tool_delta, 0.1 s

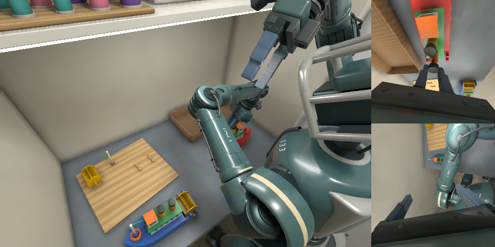R 140 167 310, -42 84 -34, 53 53 66, 110. L 207 565 597, -43 90 -6, 15 0 -99, 24. Base. Camera 710, 1 68 73, 100 -2 0

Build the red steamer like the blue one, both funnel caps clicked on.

R500500500 L501499503500500500490
